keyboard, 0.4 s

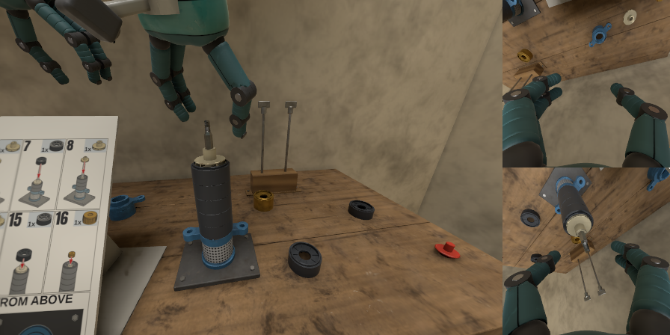R -57 14 242, 4 86 51, -85 -24 47, 79, tips 0 -48 145, 12 44 146, -12 52 147. L -311 -53 341, 9 93 37, -98 1 22, 73, tips 0 46 145, 12 -44 146, -12 -45 146. Base. Head -10 20. Camera 279, 0 35 94, 100 0 0

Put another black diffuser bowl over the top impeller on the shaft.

R> d24 r4 w60 k4 q14 l3 x6 middle 0 -5 0
